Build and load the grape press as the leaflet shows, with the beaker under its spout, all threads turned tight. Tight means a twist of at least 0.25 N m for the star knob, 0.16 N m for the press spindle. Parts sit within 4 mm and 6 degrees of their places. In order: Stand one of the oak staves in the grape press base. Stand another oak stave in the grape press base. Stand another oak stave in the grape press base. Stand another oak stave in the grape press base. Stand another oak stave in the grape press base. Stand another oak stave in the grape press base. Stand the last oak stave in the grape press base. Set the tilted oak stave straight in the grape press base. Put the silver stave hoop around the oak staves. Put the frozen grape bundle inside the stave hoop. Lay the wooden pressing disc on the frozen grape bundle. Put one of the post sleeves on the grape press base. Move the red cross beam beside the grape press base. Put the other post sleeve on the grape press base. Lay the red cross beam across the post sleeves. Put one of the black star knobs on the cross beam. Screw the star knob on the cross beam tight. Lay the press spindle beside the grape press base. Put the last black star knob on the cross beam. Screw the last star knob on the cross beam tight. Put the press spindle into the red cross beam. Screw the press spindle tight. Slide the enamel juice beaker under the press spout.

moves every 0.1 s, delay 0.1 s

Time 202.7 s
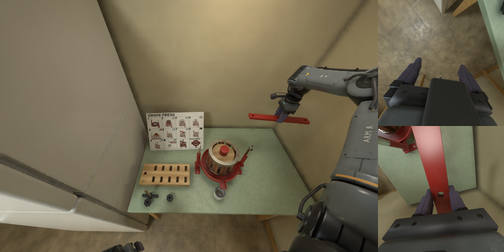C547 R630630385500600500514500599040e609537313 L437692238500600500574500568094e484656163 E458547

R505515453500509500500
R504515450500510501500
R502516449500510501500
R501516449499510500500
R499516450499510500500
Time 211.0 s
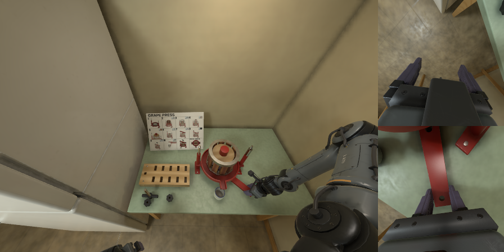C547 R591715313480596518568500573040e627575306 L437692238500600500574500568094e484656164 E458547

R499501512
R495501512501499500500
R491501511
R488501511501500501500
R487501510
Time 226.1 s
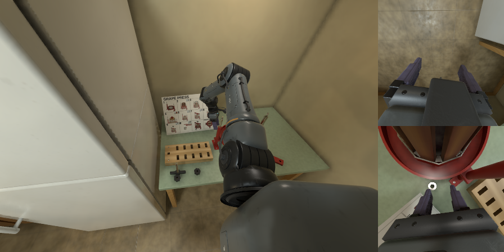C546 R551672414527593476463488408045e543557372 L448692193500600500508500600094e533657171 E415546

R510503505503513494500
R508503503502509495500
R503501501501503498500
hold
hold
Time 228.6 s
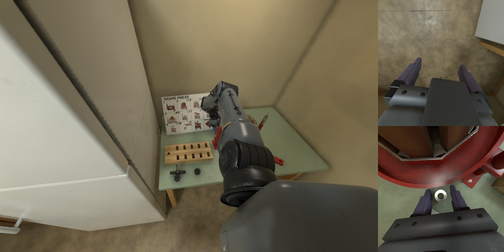C546 R557689417532591475439500421045e538576373 L448692193500600500508500600094e533657171 E415546

R500500500500500500460
R500500500
R500500500500500500468
hold
R500498500
R500490500
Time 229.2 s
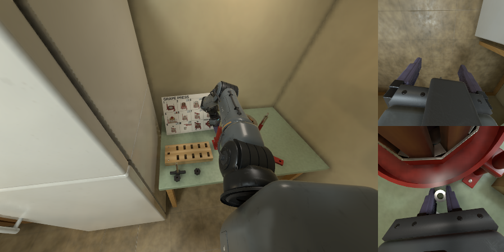C546 R557689417532591475439500421026e538576373 L448692193500600500508500600094e533657171 E415546

R500481500
R500481501
R500487501
R500494499
hold
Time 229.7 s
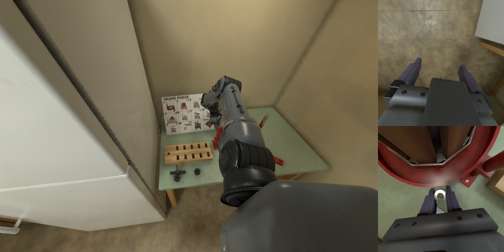C546 R557682417532591475439500421026e540570373 L448692193500600500508500600094e533657171 E415546

R500499500
hold
R500497500
R500483500
R500466501
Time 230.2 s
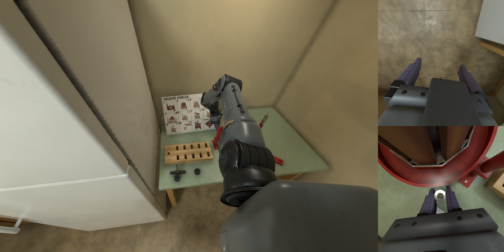C546 R557679416532591475439500421026e541567373 L448692193500600500508500600094e533657172 E415546

R501455502
R500451500
R499450497500501500500
R499451495500503500500
R498451493500504500500
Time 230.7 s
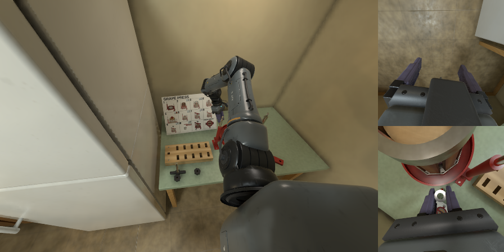C546 R557656416532592476438501422026e544551370 L448692193500600500508500600094e533657171 E415546

R497451491499506500500
R496452487499508501500
R494454482500510501500e505465482
R493458476500514500500e506466480
R492462472499516500500e505467478
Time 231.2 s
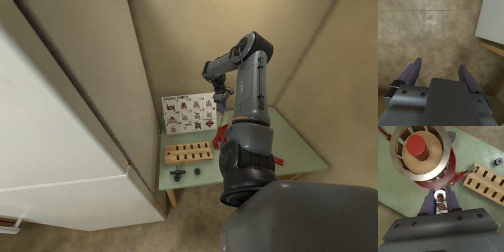C546 R555630409527592472427501431026e548532362 L448692193500600500508500600094e533657171 E415546

R491467471499517500500e508472479
R491471471499517500500e511478480
R491476472499516500500e508480481
R492483476498514500500e506484484
R494496484498510500500e507495493
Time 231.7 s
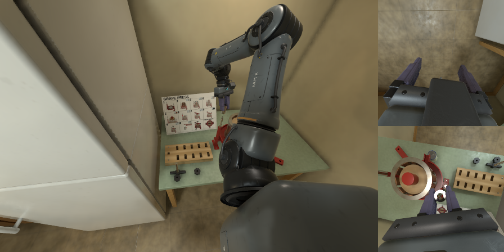C546 R550614393518592465410501456026e554517350 L448692193500600500508500600094e533657172 E415546

R497508492499505500500e507503500
R499508497
R499503500500501500500
hold
hold
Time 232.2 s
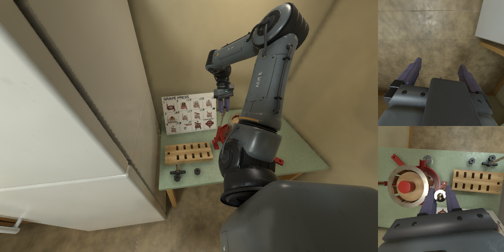C546 R549615390515591462407500463026e556517349 L448692193500600500508500600094e533657172 E415546

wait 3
R501504499499500500500
R501510498498500501500
R501512499
R501510500
R500506500
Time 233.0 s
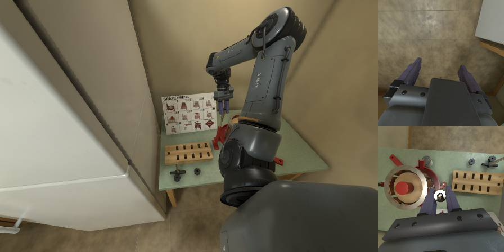C546 R549619389514591461407499463026e557519351 L448692193500600500508500600094e533657172 E415546

hold
hold
hold
R500511500
R500523500
R500529500
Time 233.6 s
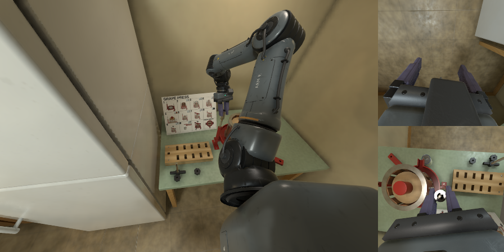C546 R549622390514591461407499463026e558521352 L448692193500600500508500600094e533657171 E415546

R500528500
R500526500
R500522500
R500517500
R500512500
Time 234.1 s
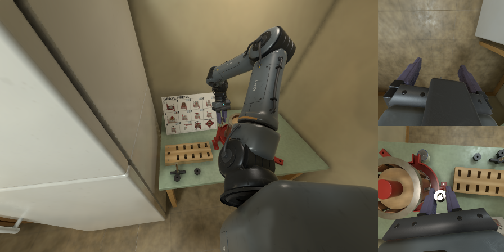C546 R549637389514591461407499463026e560529357 L448692193500600500508500600094e533657172 E415546

R500506500
hold
hold
R500501500500500500519
hold
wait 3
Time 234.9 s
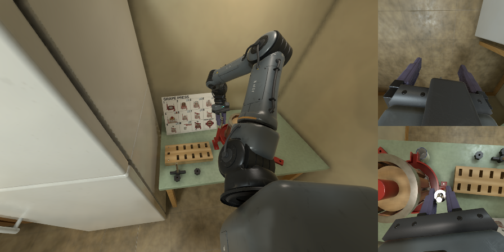C546 R549640389514591461407499463026e560531358 L448692193500600500508500600094e533657171 E415546

hold
hold
hold
R500489500
R500471501
R504458503501499501500
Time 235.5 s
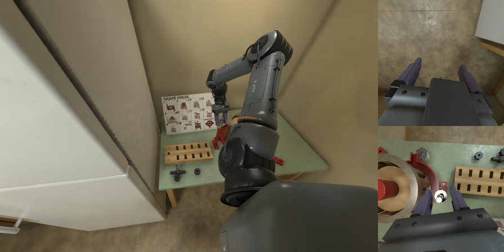C546 R549639389514591461407499463045e560530358 L448692193500600500508500600094e533657172 E415546

R510454505502497503500
R520465508504494505519
R532485513507490508500
R540500516509488510500
R542507518510488509500
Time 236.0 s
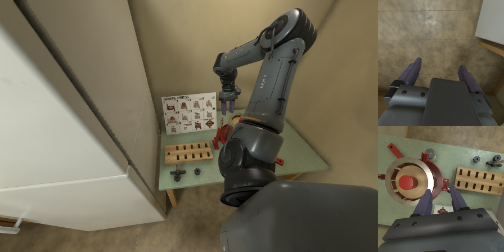C546 R558621393510594468411494454045e564519347 L448692193500600500508500600094e533657171 E415546

R541509518510487509500
R540509517510487508500
R536508516510489507500
R529507513508491505500
R521505509506493503500
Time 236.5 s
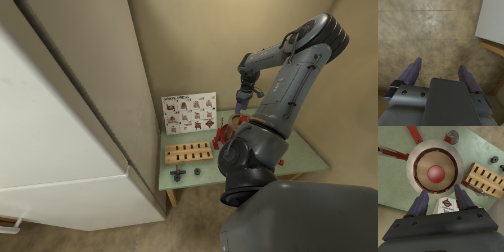C546 R580625403499599487426491434064e577521341 L448692193500600500508500600094e533657172 E415546

R513502506504496502500
R506500503502498501500
hold
hold
hold
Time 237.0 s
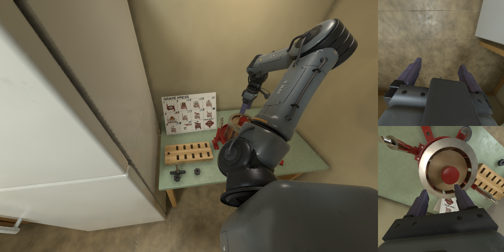C546 R586626406496600493431492428064e580523339 L448692193500600500508500600094e533657172 E415546

B498503500
B492512500
B484525500
B477537500
B472545500
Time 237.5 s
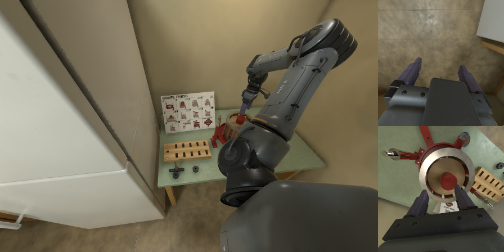C546 R586626406497600493431493428064e579523341 L448692194500600500508500600094e532657173 E415546

B470548500
B471547500
B473542500
B479533500
B486522500
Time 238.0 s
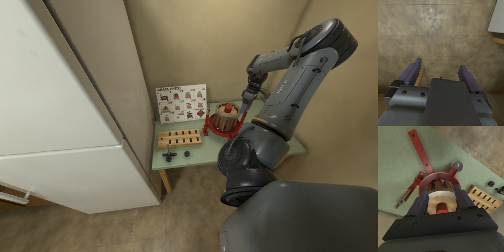C546 R586626405497600493431492428064e579523342 L448692193500600500508500600094e532657174 E415546

B494509500
hold
hold
R511514506503496502500 B500501500
R524531509507492504500
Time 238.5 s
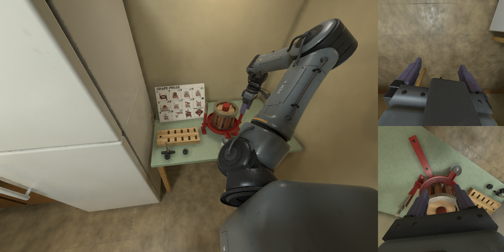C546 R586627406496600494432493427064e581523339 L448692194500600500508500600094e534657171 E415546

R526541510508492504500
R523545512507493503500
R518549511506494503500
R515551507506495502500
R511553504504496501500
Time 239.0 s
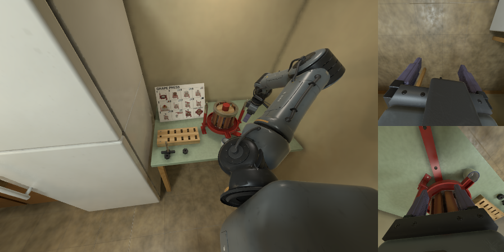C546 R599653412489599505443498418064e591542343 L448692193500600500508500600094e533657172 E415546

R507553504503498500500
R503550504502499500500
R502545502
R501534500
R500521500
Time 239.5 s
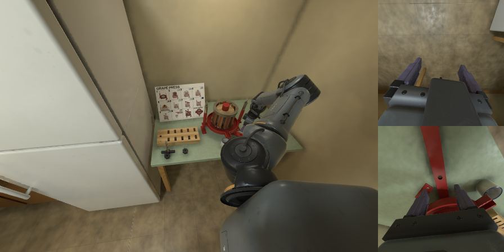C546 R601677413488599507445499416064e593559348 L448692193500600500508500600094e533657172 E415546

R501509501
R500502501501500500500
R500500500
hold
hold
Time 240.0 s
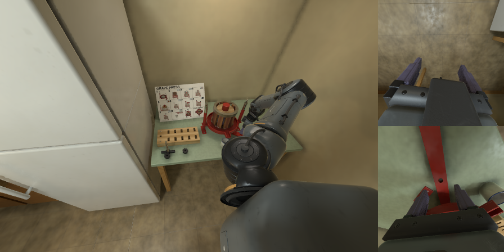C546 R601681413488599508445500416064e593563349 L448692193500600500508500600094e533657172 E415546

hold
R501512499
R501524499
R499529499
R500527499
R501521500500500499500
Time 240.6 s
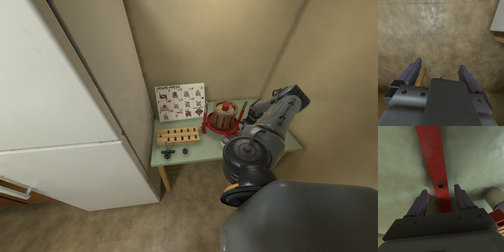C546 R602689413488599508445500416064e592570350 L448692193500600500508500600094e533657172 E415546

R501514500e500516500
R500507500e501509499
hold
hold
R500500500500500500460
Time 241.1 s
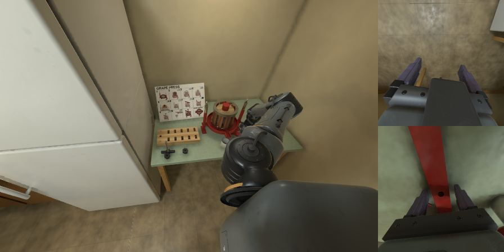C546 R602696413489599508445500416064e592576350 L448692193500600500508500600094e533657172 E415546

R500500500500500500460
R500500500500500500460
hold
R500500500500500500460
R500500500500500500460
R500500500500500500490
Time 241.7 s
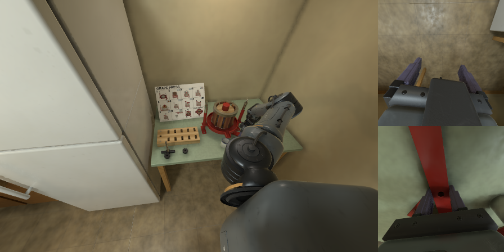C546 R602696413489599508445500416040e592576350 L448692193500600500508500600094e533657172 E415546

R500500500500500500490
R500500500500500500490
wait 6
R501500500
hold
hold
R502493499500498500500
R504487498500496500500e506493495
R508489498500490500500e504496496
R510495497500485500500
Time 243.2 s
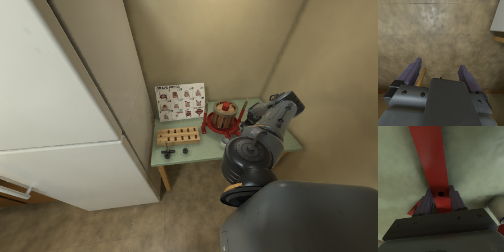C546 R603694412489599507448500415040e593575349 L448692193500600500508500600094e533657172 E415546

R511496495500483499500e500503500 Le499500500
R512497495500482499500e502504497
R513498495500482499500e502506499
R513498495499483499500e500509499
R512498495500483500500e500508500
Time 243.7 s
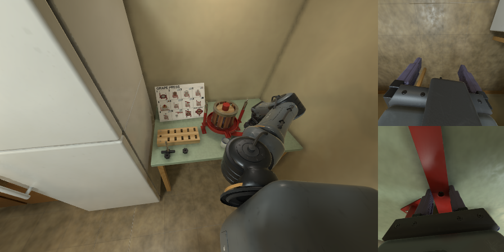C546 R609692409488599502482500402040e593578349 L448692193500600500508500600094e533657172 E415546

R513499495500482500500e499505501 Le500500500
R514499494500482500500e499504502
R512498495500482501500e499508500
R512497495500483500500e499511500
R511495496500484500500e498509501
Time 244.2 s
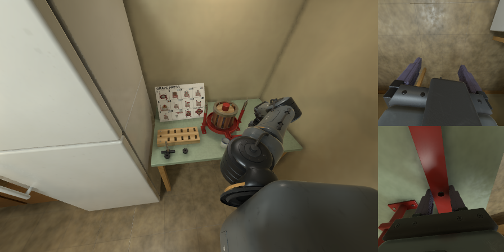C546 R616692406487599498513500401040e593581349 L448692193500600500508500600094e533657172 E415546

R509479497500488501500e503491499
R505461499500494501500
R503450500500498500500
R501446501
R498445501
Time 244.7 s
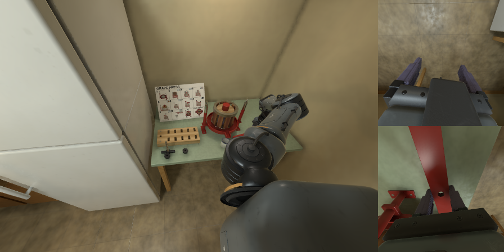C546 R619679404487599496531500405040e596573347 L448692193500600500508500600094e533657172 E415546

R495446503
R490447506500501500500
R484449509500502500500
R477453513500503500500
R471457516500504501500
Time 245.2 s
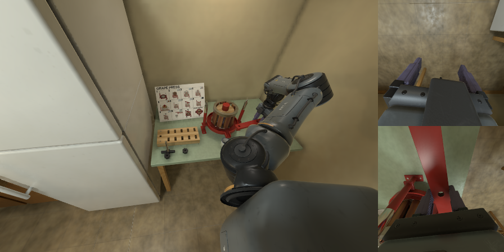C546 R615650407487599496530500405040e596553343 L448692193500600500508500600094e533657172 E415546

R466462518499504501500
R464466519499504500500
R461469521500504500500
R459472522500504500500
R458474522500504501500
